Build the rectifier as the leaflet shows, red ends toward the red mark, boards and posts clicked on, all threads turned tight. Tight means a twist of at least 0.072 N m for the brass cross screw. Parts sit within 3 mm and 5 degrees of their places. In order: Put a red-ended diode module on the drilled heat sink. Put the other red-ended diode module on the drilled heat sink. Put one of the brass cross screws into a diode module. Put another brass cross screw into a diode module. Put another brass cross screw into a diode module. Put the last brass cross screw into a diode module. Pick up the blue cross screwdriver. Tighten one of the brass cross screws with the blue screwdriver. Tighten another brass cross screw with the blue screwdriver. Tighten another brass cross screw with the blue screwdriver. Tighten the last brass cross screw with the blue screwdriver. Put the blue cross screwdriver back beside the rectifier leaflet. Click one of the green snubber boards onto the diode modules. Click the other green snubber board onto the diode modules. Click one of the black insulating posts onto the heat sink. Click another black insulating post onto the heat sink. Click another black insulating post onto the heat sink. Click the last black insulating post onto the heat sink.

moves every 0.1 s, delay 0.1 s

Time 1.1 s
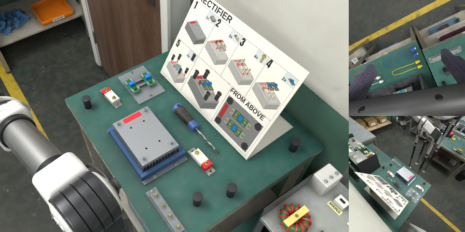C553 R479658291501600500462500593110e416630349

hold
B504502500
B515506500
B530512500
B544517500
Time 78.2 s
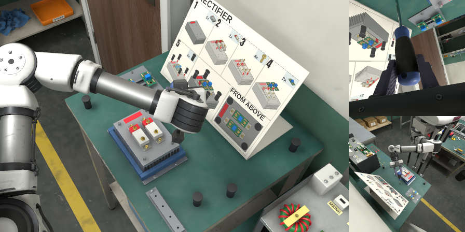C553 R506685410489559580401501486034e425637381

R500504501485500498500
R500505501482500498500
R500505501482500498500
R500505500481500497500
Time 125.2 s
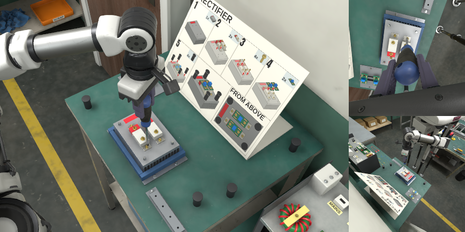C553 R488668380499600501461500408033e402635375

R500500502501437500500e500499500
R499500501501438500500e500500500
R499499501501438500500e499500500
R499500501501438500500e499501500
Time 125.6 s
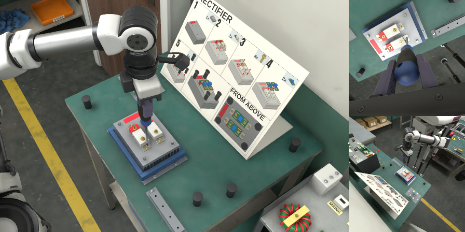C553 R488668381499600501545501411033e402635375

R499500501501437500500e498499499
R499500500501437500500e498500499
R498499500501437500500e498501500
R498500500501438500500e498501500
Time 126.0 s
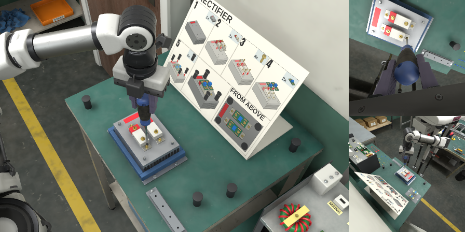C553 R487668381499600501597501477033e401635374

R498500500501442500500e498502500
R499503499500462500500
R500506499500484500500
R500505500500497500500
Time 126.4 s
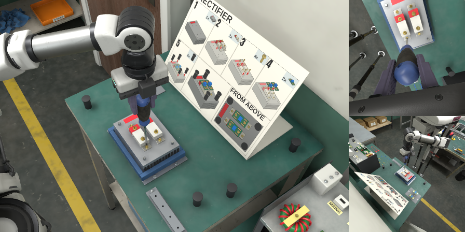C553 R487669381499600500586500551033e401636374

hold
hold
hold
R501501500500524500500
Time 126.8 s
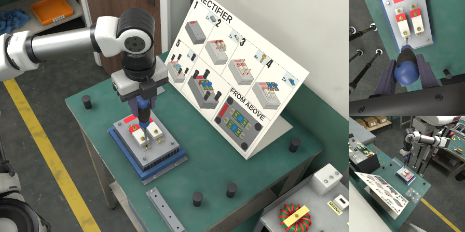C553 R487669381499600500586500552033e400636374

R502501500499548500500e504511507
R502501501499562500500e503507505
R502501500499563500500e501504503
R502501500499563499500e500503501
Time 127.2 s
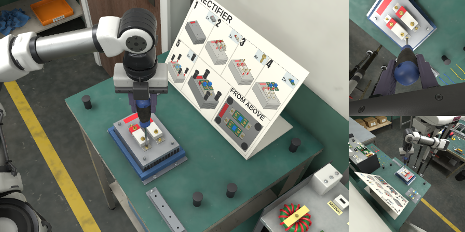C553 R487669381499600500600501491033e402638376

R502501500499563499500e500503501
R502501499499563499500e500501500
R502501499499563499500e500501501
R502501499499562499500e500503501
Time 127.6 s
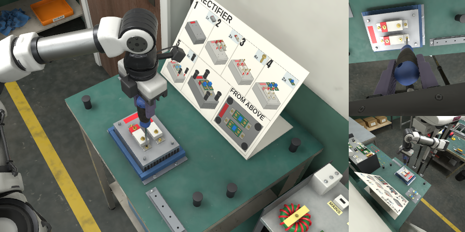C553 R487669381498600501557501418033e403639377

R502501499499562499500e499501500
R501501498499563499500e498498498
R501501498499563499500e499503501
R500501498499563499500e498504501
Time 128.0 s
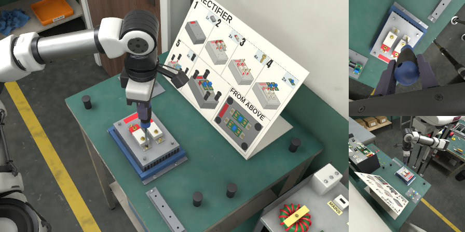C553 R487669380498600501464500407033e403639376

R500501499498562499500e498502500
R500501499498562499500e498502500
R500501499498563499500e496501499
R500501499498563499500e497499498
